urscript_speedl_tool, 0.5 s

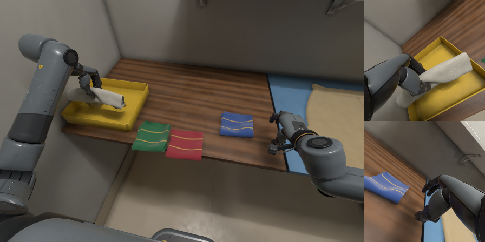R 329 467 340, 8 93 37, 19 -38 91, 60, tips 17 9 124, 27 85 125, 6 85 125, -13 40 67. L -342 423 493, -2 99 -16, -19 -16 -97, 11, tips 17 -31 124, 24 -58 125, 6 -58 125, -14 -42 57. Base. Head 11 50. Camera 547, 0 77 64, 100 0 0

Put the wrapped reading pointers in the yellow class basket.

speedl(in_tool([0.000, 0.000, 0.000, 0.00, 0.00, 0.00]), a=5) # right
rq_move(96) # right
set_thumb([0.000, 0.000, 0.000]) # right
set_index([0.000, 0.000, 0.000]) # right
set_middle([0.000, 0.000, 0.000]) # right
set_ring([0.000, 0.000, 0.000]) # right
speedl(in_tool([-0.001, -0.003, 0.015, 0.00, 0.00, 0.00]), a=5) # left
rq_move(253) # left
set_thumb([0.000, 0.000, 0.000]) # left
set_index([0.000, 0.000, 0.000]) # left
set_middle([0.000, 0.000, 0.000]) # left
set_ring([0.000, 0.000, 0.000]) # left
set_base([0.000, 0.000, 0.000])
set_head([0.00, 0.00])
